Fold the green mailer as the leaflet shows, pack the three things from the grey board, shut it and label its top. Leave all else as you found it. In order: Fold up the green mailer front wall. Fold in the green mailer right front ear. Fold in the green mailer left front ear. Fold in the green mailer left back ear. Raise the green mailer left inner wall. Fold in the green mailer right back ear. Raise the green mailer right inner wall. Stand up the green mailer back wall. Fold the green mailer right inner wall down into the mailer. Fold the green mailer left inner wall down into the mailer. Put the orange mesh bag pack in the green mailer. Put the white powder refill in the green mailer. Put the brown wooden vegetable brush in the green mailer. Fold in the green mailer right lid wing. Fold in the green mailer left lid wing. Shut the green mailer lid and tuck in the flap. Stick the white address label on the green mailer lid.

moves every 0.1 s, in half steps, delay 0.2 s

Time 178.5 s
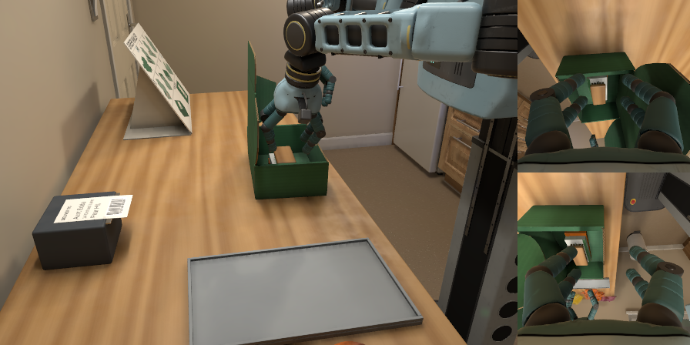C526 R526575499503591459600500508070t519457631i519543631m481542631r481457631e556521591 L510577441486594532401487494049t519532631i519467631m481468631r481534631e571519369

R474514422535500504500 L442498409539508520500
R459514431534500505500 L414498436539508520500
R443514444534498505500 L395498462541508519500
R436520455528500503500 L388496488538506519500
R439532463 L390494513532504517500
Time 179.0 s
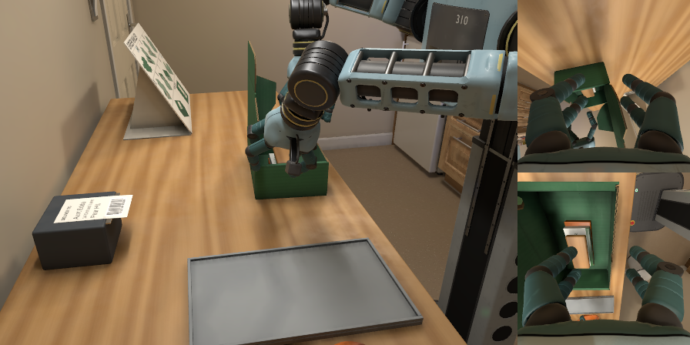C526 R522578481502599487600500509070t519457631i519543631m481542631r481457631e537513562 L500576418477577560403475494050t519533631i519467631m481468631r481534631e585530359

R453548475506500501500e485520443 L412490549523502514500e426520559
R472566489 L449488587
R490562499 L480486591
R499538503 L496490562
L503494527
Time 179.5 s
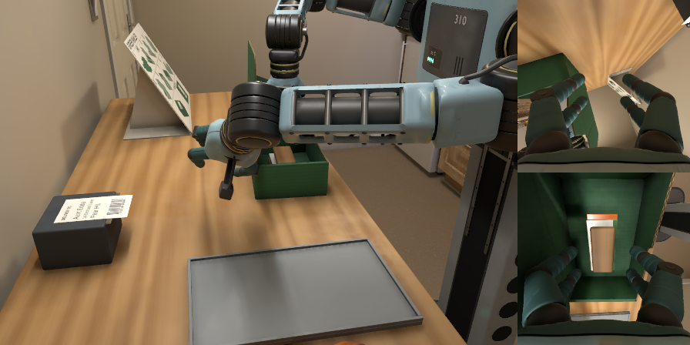C526 R509587472501600501600499509070t519457631i519543631m481542631r481457631e531515544 L478574422472558576406466491050t519533631i519467631m481468631r481534631e570536369

hold
hold
hold
hold
hold
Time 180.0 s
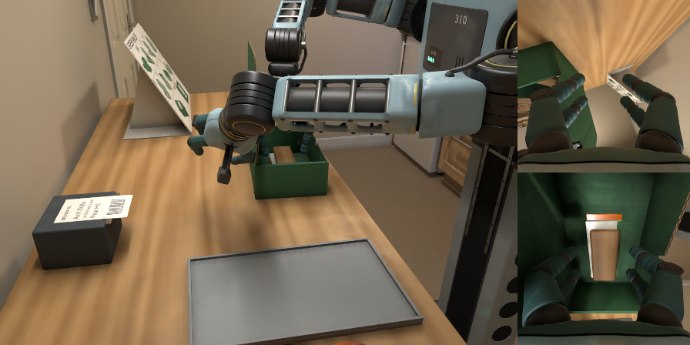C526 R509592472500600500600500509070t519457631i519543631m481542631r481457631e531517544 L478573429471558576406466491050t519533631i519467631m481468631r481534631e569535370

R503500505 L503496505
R503500505 L503496505
R503498505 L503498505
hold
hold
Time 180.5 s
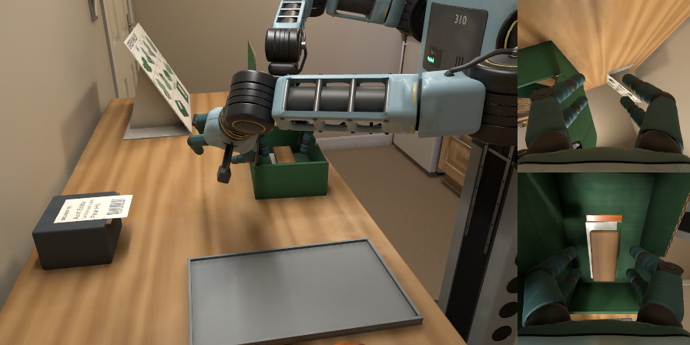C526 R509592473500600500600500509070t519457631i519543631m481542631r481457631e531517544 L478573430471558576406466491050t519533631i519467631m481468631r481534631e568535370

hold
R502542503501502502500
R503578505
R503582505500502500500
R502554503
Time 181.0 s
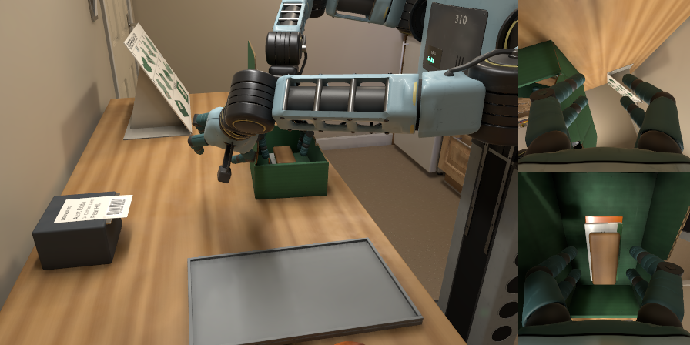C526 R509596473500600500600500509070t519457631i519543631m481542631r481457631e531518544 L478573430471558576406466491050t519533631i519467631m481468631r481534631e568535370

R504532502
R504520502 L508498502
R504516502 L529498498502502499500
R501518502 L551500494502504496500
R501518502m500501500 L564502497500504493500
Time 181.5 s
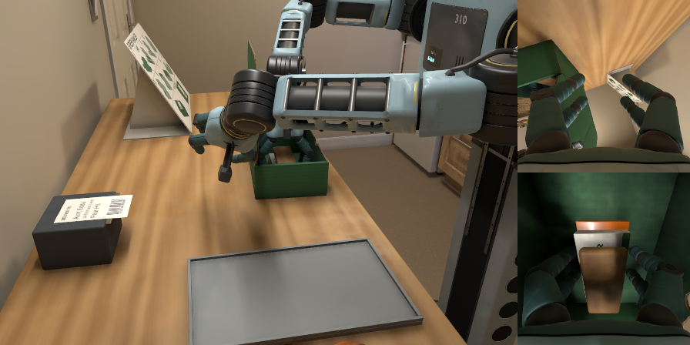C526 R510606474500600500600500508070t519456631i519542631m481542631r481457631e530524543 L479573430471558576406466491050t519533631i519467631m481468631r481534631e569535370

Rt500501501m500501501 L568504506501502490500m500499500
Rm500501501 L563504521502502485500
Ri500501501r500500501 L559506533506502480500
Rm500501501 L550506544509502477500m500497500
L539508551512502478500m500496501
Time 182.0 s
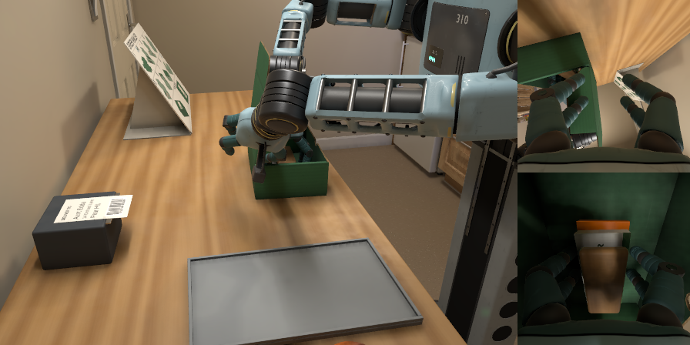C526 R509606474500600500600500508070t519457631i519543631m481543631r481457631e530524542 L493573432477559577404473492050t519533631i519467631m481469631r481534631e577535364

L524504556512502478500m500494501
L512502559513504475500i500501500m500497501
L498500556513502475500t500496499i500506499m500504499r500494499
L491500553512502478500t500493499i500511498m500512498r500489498
L487498544510500486500t500490498i500515497m500516497r500485497
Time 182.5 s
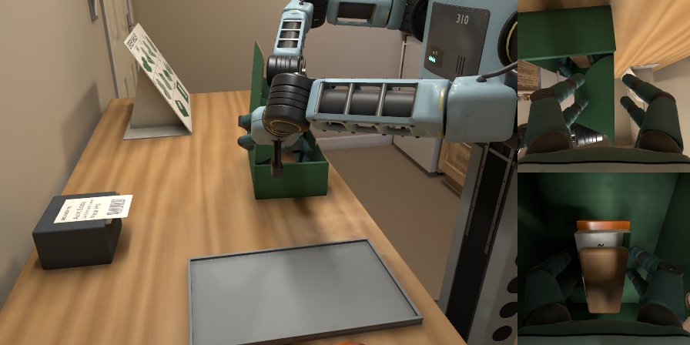C526 R509606474500600500600500508070t519457631i519543631m481543631r481457631e530524542 L500575443488555583401491492049t519533631i519467631m481469631r481534631e576536365

L486496537507500493500t500494499i500509498m500510498r500491498
Rr500499501 L486494530t500493499i500509498m500511498r500490498
Rt500499500 L487494527
Rr500498500 L488494522t500491498i500509498m500510498r500490498
L490496518t500492499i500508499r500491499
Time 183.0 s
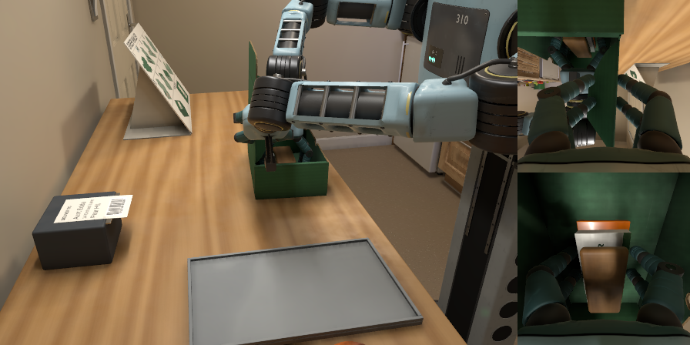C526 R509606474500600500600500508070t519457631i519543631m481543631r481458631e530524542 L497574452494550586400501492026t519523629i519482628m481482629r481522629e569538370

L490496514t500493499i500507499m500508499r500491499
L490496511t500494500i500505499m500507499r500492499
L492496510t500494499i500505499m500507499r500493499
L494498509t500494499i500504499m500507498r500494498
L495500508t500495499i500504499m500508498r500494499
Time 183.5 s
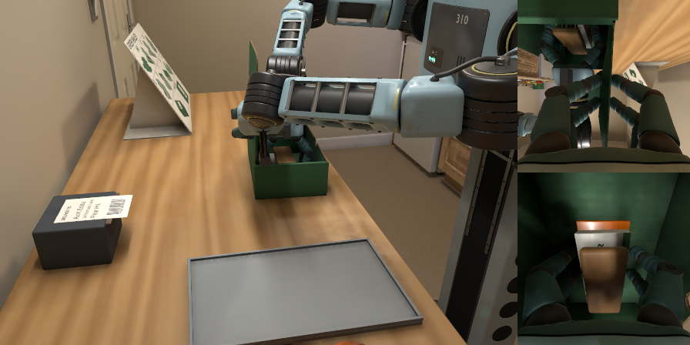C526 R509606474500600500600500508070t519457631i519543631m481543631r481457631e530524542 L495573455494550586400500492008t519514629i519491627m481490628r481513628e566538373

Rm500502500 L494500509
Li500503499
Ri500501500 L496500509r500493498
Rm500502501 L500500507i500504499
L503500508
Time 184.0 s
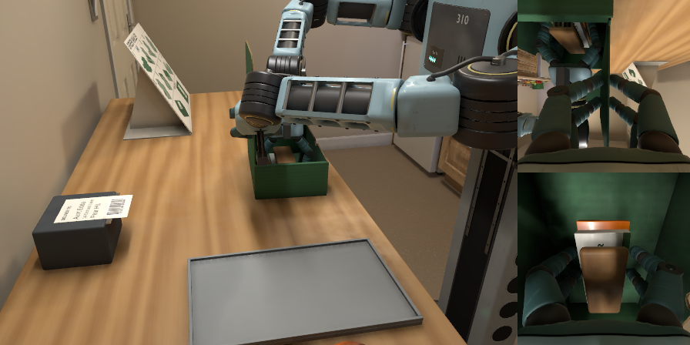C526 R509606474500600500600500508070t519457631i519543631m481543631r481457631e530524542 L494573455493550586400500492003t519512629i519493627m481491628r481512629e565538374

Rt500499500 L502500506
L502500506e500492500
hold
hold
Rr500498501 Li500504498
hold
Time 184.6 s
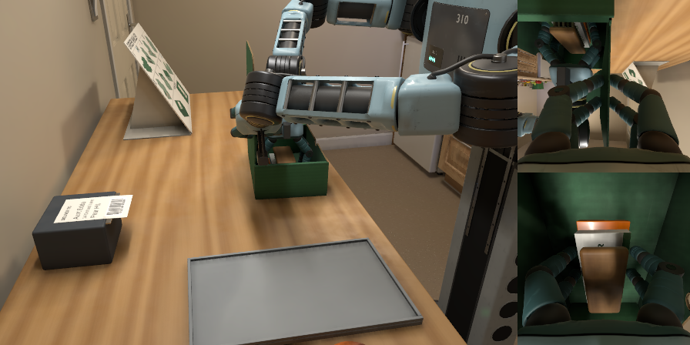C526 R509606474500600500600500508070t519457631i519543631m481543631r481457631e530524543 L494573455493550586400500492003t519512629i519493627m481491629r481512629e566537374

hold
R503502501
R503482501502502499500r500497500
R501450502m500503500
R501416502m500500499r500500499 Li500505498
R504394502t500501500i500499500r500502500
R507386503m500498500r500502500
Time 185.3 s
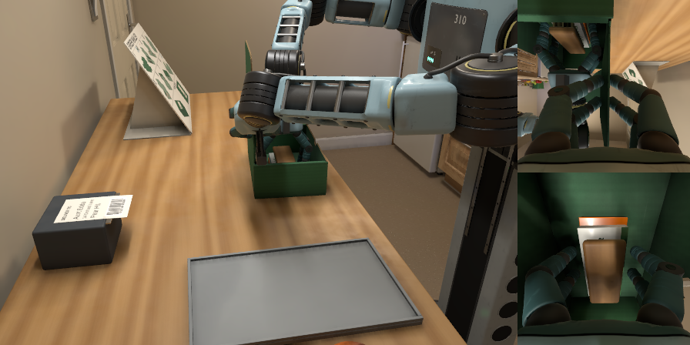C526 R509600473500600500600500507071t519456631i519544631m481545632r481455631e530522543 L494573456494550586400501492003t519512629i519493627m481491629r481512629e565537374

R518384510500500500500m500499500 L503500501t500499500i500501499m500503499r500498499
R531386516
R530382514e522442519
R517378508500500500500t500506500i500494500m500494500r500506500e521444508 Lm500503499
R505376504500500504500t500505500i500490500m500490500r500510500e522448500
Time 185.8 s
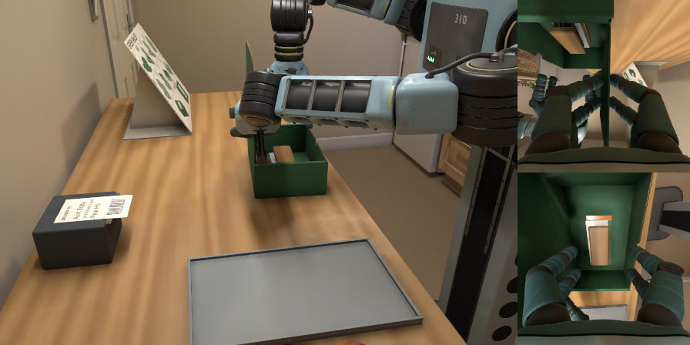C526 R513575475500600500600500507070t519457631i519543631m481543631r481457631e533511548 L494573456493550586400500492004t519513629i519493627m481490629r481513629e566537374

R498376501500500512500t500505500i500495500m500495500
R490376499500500519500t500505500i500495500m500495500r500505500
R482378497498500523500t500505500i500497500m500496500r500503500
R465384494499500524500t500505499i500491499m500491499r500508499
R447396491498500527500t500502500i500498500m500498500r500502500
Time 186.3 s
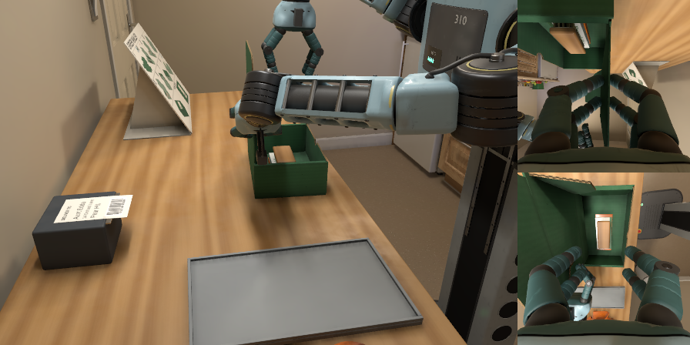C526 R512547476491600500599509507056t519464631i519536631m481536631r481465631e538499549 L494573456493550586400500492004t519513629i519493627m481490629r481513629e566537374

R422420486499500529500
R401448482498500530500m500502500
R388478481498500530500r500498500
R386504480498500530500
R410542481498500530500
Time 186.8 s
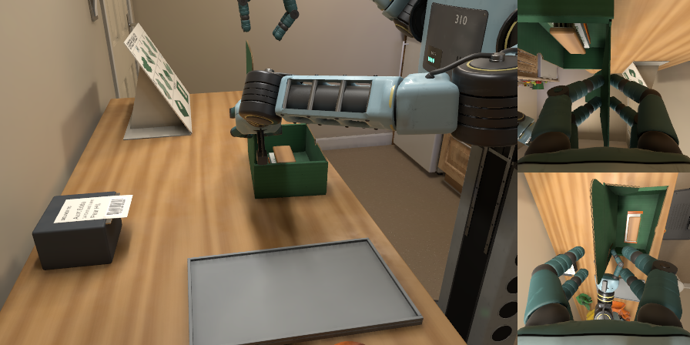C526 R496528472471596498596529507050t519467631i519533631m481533631r481468631e542492543 L494573456493550586400500492004t519513629i519493627m481490629r481513629e566537374

R440572484497500528500 Li500502499r500496499
R472562489498500520500
R491534496 Lt500497499i500504498m500505498r500495498
Lt500496499i500505498m500507498
R500506500499500503500 Li500506497m500509497r500495498
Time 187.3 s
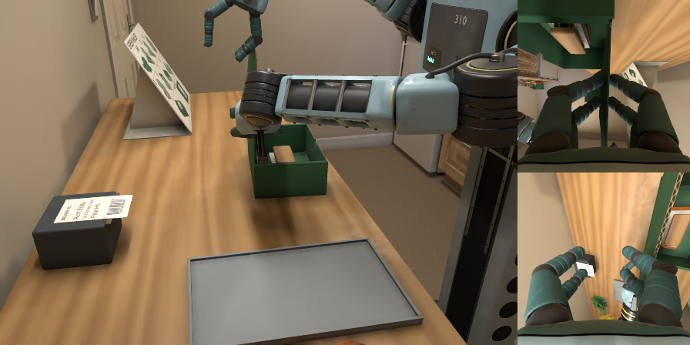C526 R480536469454589497589546506050t519467631i519533631m481533631r481467631e539496539 L494573456493550586400500492004t519513629i519493627m481489629r481512629e566537373

hold
hold
R507504503500500500500
R536502508500500496500e506490513
R567502512500500488500m500501501e510484522
R584508513501500476500i500501500 Lm500509496r500496499
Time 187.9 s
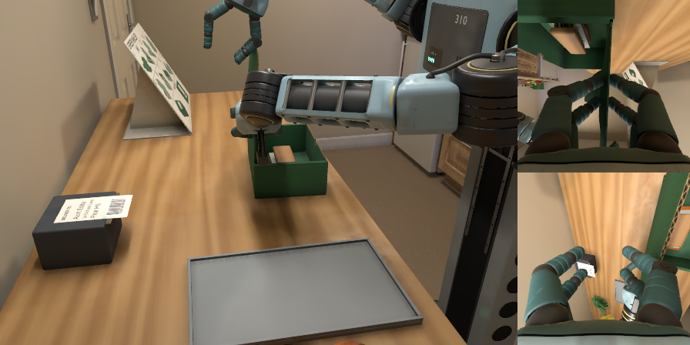C526 R480537468454589497588546506050t519467631i519533631m481533631r481467631e538496539 L494573456493550586400500492003t519512629i519493627m481490630r481511629e566537374

R582522510504500465500 Lm500511495r500498499
R568536506504500457500m500503500 L501498502500498500500i500503498m500512495r500500501
R553548504504500455500i500502500m500504500 Li500502500r500496498
R535554504504498457500m500505500
R521556503503498460500m500507500
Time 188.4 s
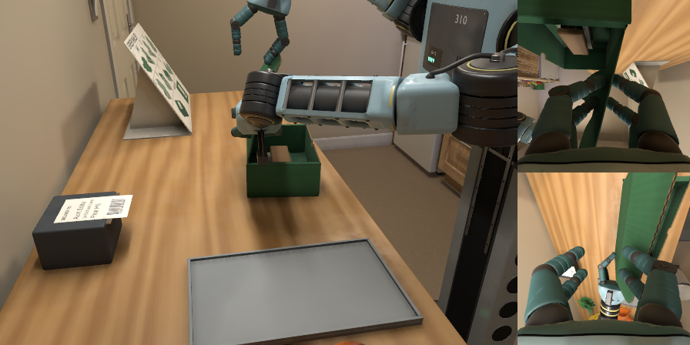C526 R495540470472596498596529506049t519467631i519532631m481530631r481467631e539495542 L494573456493550586400500493003t518515630i519496625m481485631r481509628e566537373

R507556503502500466500i500504500m500508500
R497554502502500470500i500505501m500509501
R491548501502500480500m500509501 Li500501499m500517493
R489538502502500489500m500508501 Lt500495498i500500499m500513495
R494526502m500504500 Lt500498500i500500499m500504499r500499500
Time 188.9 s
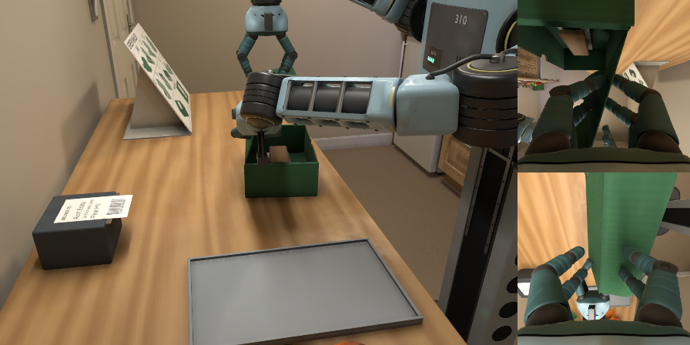C526 R500552470502600500600498507049t519467631i519532631m481531630r481467631e535503538 L494574456493550586400499492004t518515631i519495626m481483632r481506627e566537373

Rm500498500 Lt500501500i500499500m500498500r500501500
Rm500496500 L504496502t500504500i500497501m500496500r500503500
Rm500496500 L505498504500502500500t500505500i500495501m500494500r500505500
R499502503m500497500 L508500502t500517500i500477504m500483499r500520503
Rm500497500 L511502495t500517500i500475504m500480498r500524504
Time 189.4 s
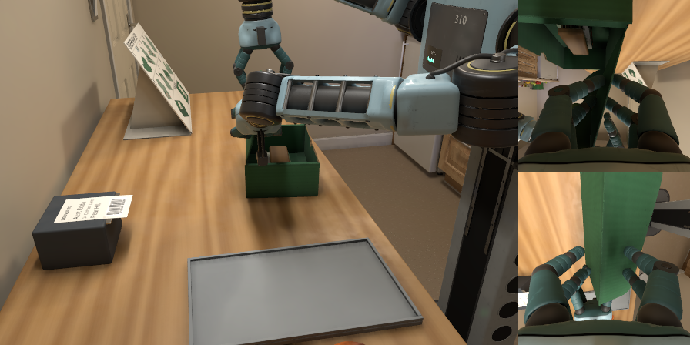C526 R499557470508600501599492507052t519467631i519535631m481536631r481467631e534507536 L494573456493550586400500492007t518517631i519494626m481481632r481507627e566537373

Rm500496499 L513502491i500478503m500481497r500522503
Ri500499500 L515504486i500487502m500487498
L515504486i500493501r500507501
Rm500497500 L514504481
Ri500499500m500497500 L513504475m500501500
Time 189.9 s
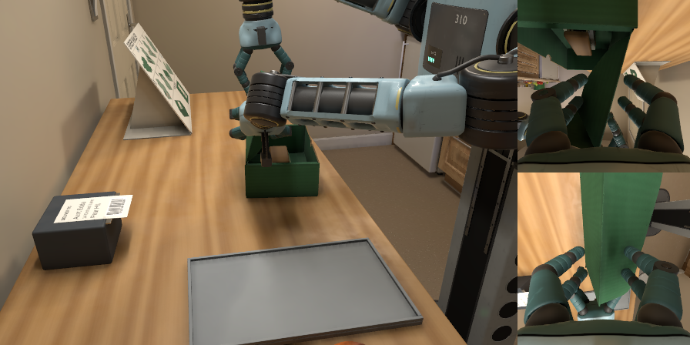C526 R499557470508600501599492507052t519467631i519535631m481534631r481467631e534507536 L496574454493550586400499493050t518535631i519469631m481459630r481531631e568537372

L512506471m500506501r500501500
Ri500499500 L510506463i500499500m500508502r500501500
Ri500498500 L506508458m500507501
L497508450
L496506448499500498500t500498500i500501500m500504500r500498500
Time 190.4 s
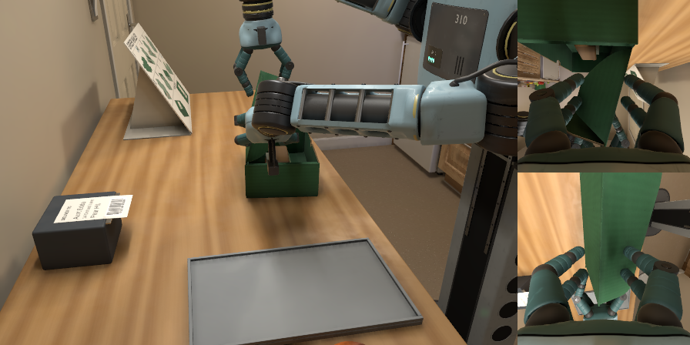C526 R499557470508600501599492507051t519467631i519534631m481533631r481467631e534507536 L499575448493550586400499493054t518535631i519466631m481460630r481535631e571538368

L514494451487500499500t500497500i500505499m500504500r500495499
Ri500498501 L542480461477500498500t500498500i500501500m500503500r500498500
L564482478467500497500t500496500i500506499m500506500r500494499
Rm500498501 L575494495465500496500t501500500i500499500m500501500r500501500
L571514514465500496500
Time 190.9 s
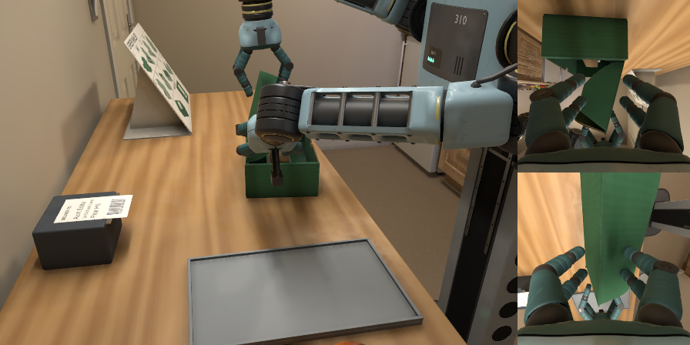C526 R499557470508600501599492507051t519467631i519534631m481533631r481467631e534507536 L501575437494555583400500493049t518533631i519468631m481466631r481532631e576536364

L560532531466502498500
L539548539465502496500t500501500e480476513
L521554541467502497500
Rm500500499 L508540531477500498500
hold
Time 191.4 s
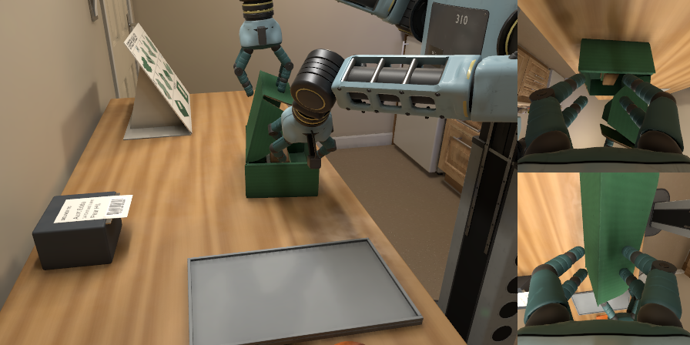C526 R499557470508600501599492507049t519467631i519532632m481532632r481467631e534507536 L515579439495576565400500492050t519533631i519467631m481468631r481532631e581529361

hold
Ri500500499 L503500501
Rm500501500
hold
hold
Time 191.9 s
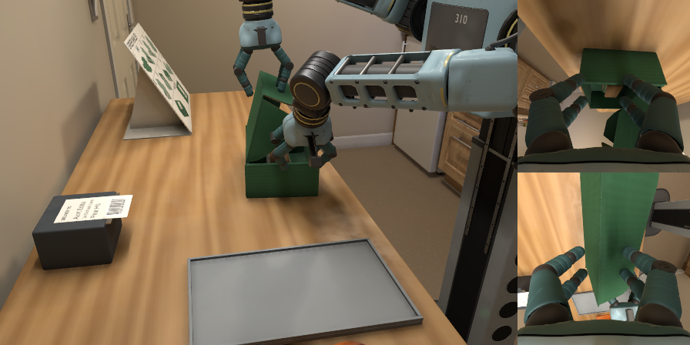C526 R499557470508600501599492507050t519467631i519533631m481532631r481467631e533506536 L516585442496582557400500492050t519533631i519467631m481468631r481533631e577527363

hold
L500500500
hold
Ri500500501
Rm500501501
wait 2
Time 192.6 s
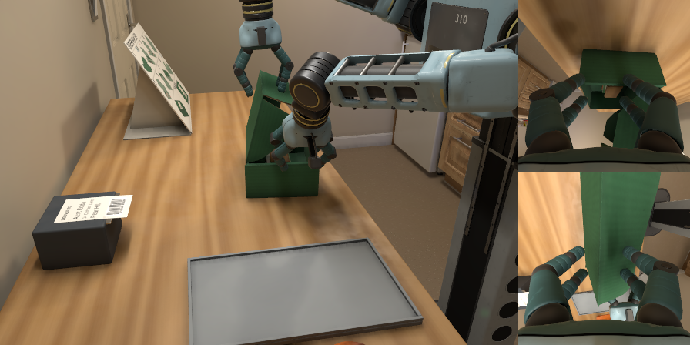C526 R499557470508600501599492507050t519467631i519533631m481533631r481467631e533506536 L516585442496582557400500492050t519533631i519467631m481468631r481533631e577528363

Ri500499500 L484514501500508500500
L469528500500512500500
Ri500498500 L472532501500510500500
R498504504t500501500m500499500r500501500 L485524502
R503512505498506501500t500504499i500493499m500493499r500507499 L498514501
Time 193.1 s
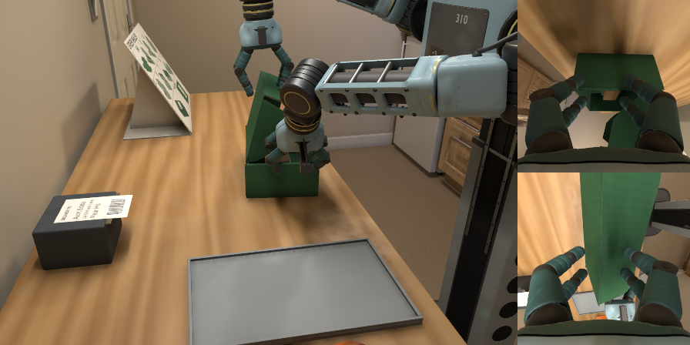C526 R499557470508600501599492507051t519467631i519534631m481534631r481467631e533506536 L512588442499582558400500497050t519533631i519467631m481468631r481533631e575529365

R510522508498512501500t500506499i500491499m500490498r500509499 L503510501498500501500
R523534509t500504499i500494499m500493499r500506499 L501510502
R533544507t500497500i500503500m500502500r500497500 Lm500499501r500501501
R537552505t500493501i500508501m500508501r500491501
R534554502i500508501 Lm500499501
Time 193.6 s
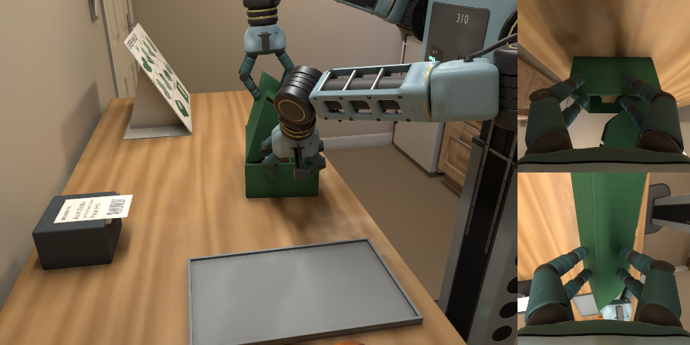C526 R502560471508600500600492502039t519472630i519527630m481527630r481474630e533507538 L511590442499581558400500498050t519533631i519467631m481468630r481533630e573530366

R527554502500500504500t500492501i500512501m500512501r500487501 Lm500499501
R522554500500500507500t500494500i500510500m500510500r500490500
R520548502500502519500i500508500m500509500r500491499 Lm500499501r500502501
R521544503500502533500t500498499i500504500r500496499
R523538502498500542500t500501500i500500501m500501500r500501500 Lr500503501
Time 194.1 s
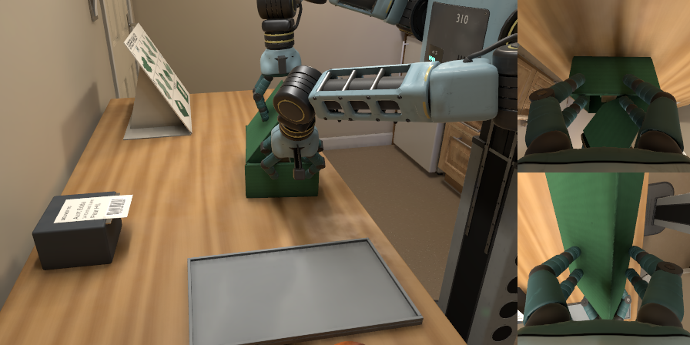C526 R509572471505600500600495502066t519461631i519543631m481542631r481459631e533510542 L511590442499581558400500498050t519533631i519467631m481467631r481532631e573531366

R523538502499500543500t500505500i500490500m500490500r500509500
R520538502498500542500t500506500i500486500m500486500r500511500 Lm500499501
R520536502499500536500t500504500i500490500m500490500r500507500e507480488 Lr500503501
R522528500499498513500t500501500i500501500m500501500r500499500
R523518502500498488500i500504500m500504500 Lr500504501
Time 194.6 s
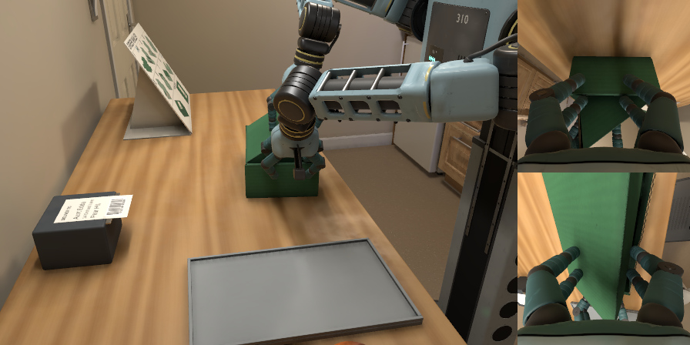C526 R513581471473596500596527501064t519461631i519541631m481541631r481460631e534507545 L511590442499581558400500498050t519533631i519467631m481467631r481532631e573531366

R520512502501500471500t500499500i500507500m500507500r500497500
R517512501500500467500t500501500i500503500m500503500
R513512501500500467500t500499500i500504500m500504500r500498500
R510512501500500469500t500499500r500498500 L503508501r500505501
R508512502500500474500t500499500i500499500m500500499r500498500 L502490496
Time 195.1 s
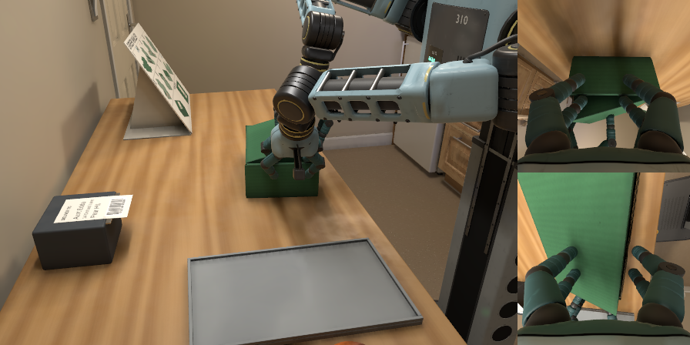C526 R518584471483599500599517501073t519457631i519546631m481546631r481455631e533508544 L511590442499581559400500498050t519533631i519467631m481467631r481532631e573531366

R506516501500500478500i500499500m500499500 L498470489t500494500i500506500m500505500r500496500
R503514501500500486500t500502500 L475464480t500488500i500512500m500512500r500488500
R504512502 L457468473498500501500t500488500
R504510502r500501500 L443478470494498506500t500499500i500502500m500503499r500497499
R501510502 L437482469491496513500t500496499i500508498m500509497r500492497
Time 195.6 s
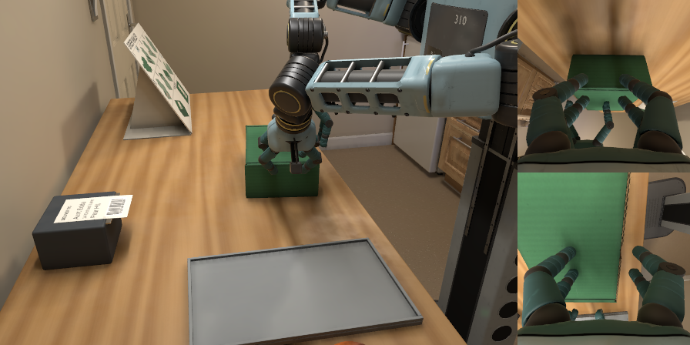C526 R519587471499600500600501501075t519455631i519547631m481547631r481452631e532513544 L508585439499582558400500498036t519526631i519474631m481473632r481528632e573529366

R501498502 L437484469485492521500t500499500i500502500m500503499r500496499
R503484501t500501501r500503501 L435484468481488529500t500494499i500508498m500509498r500490498e494474509
R503460501e505484504 L436486470477484534500t500492498i500511497m500511497r500488497e496472505
R499440510t500507501i500494500m500494500r500507501 L437486469476484537500t500499500i500501500m500500501r500500501
R486446545t500512500i500488500m500488500r500512500 L440486469476486537500t500497499i500505499m500504499r500497499
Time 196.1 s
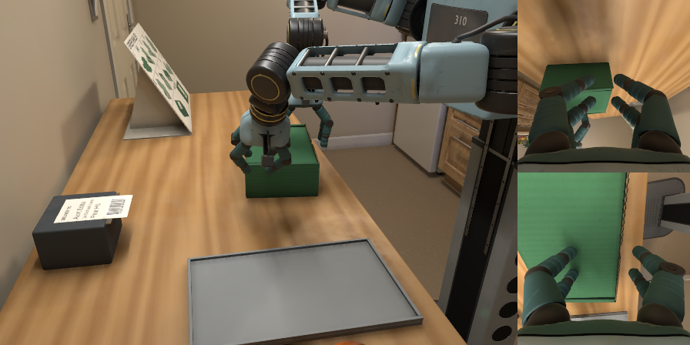C526 R519586471500600500600500501074t519456631i519547631m481546631r481453631e532513545 L493582431485586549401486494023t519520630i519481630m481482630r481518630e570527369

R469466581t500511500m500488500 L437492469478486536500t500504502i500494503m500494503r500507503
R456480609t500512500i500488500m500488500r500511500 L436496470478486536500i500495502m500495502r500505502
R451484617t500512500i500488500m500488500r500512500 L434500471476484537500
R450484619t500512500i500488500m500488500r500512500 L437502471476484537500
R452484618t500512500i500488500m500488500r500513500 L437504469476484537500r500501500
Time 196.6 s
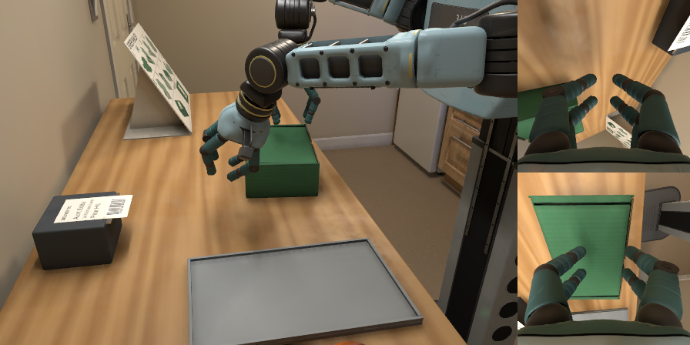C526 R513577486500600500600500501047t519471631i519534631m481534631r481466631e535510556 L478580423457585531410459488022t519520631i519482631m481482631r481519631e569523370

R454484617t500506500i500487500m500487500r500513500e538506571 L439508468477486534500
R456486609t500505500i500494500m500494500r500506500 L437510469477486534500
R470490576i500494500m500494500r500506500 L437512469478486536500
R486496537t500504499i500496499m500496499r500505499 L437514469478486536500e473516529
Rt500500499i500497500m500497500r500503500 L437514469476486537500e469526534
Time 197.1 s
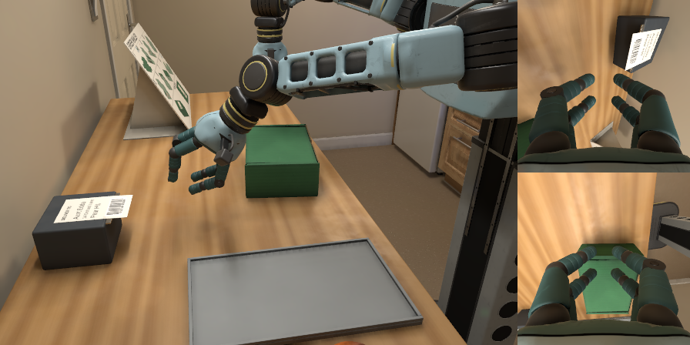C526 R502574511500600499600500501019t519484631i519519631m481518631r481482632e544512574 L462581416433574509425434489024t519520631i519480631m481480631r481520631e565522374

L442514468478486533500e469530537
Rt500499500 L461508480486490526500
hold
hold
hold
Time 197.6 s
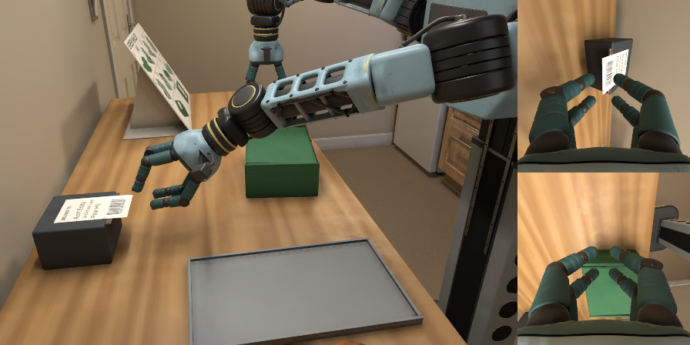C526 R501574514500600500600500501015t519485631i519516631m481515631r481485631e545512577 L449584409418557492444418494024t519520631i519480631m481480631r481520631e560527381

L503500501
hold
hold
R502500499 L502500499
L503500498
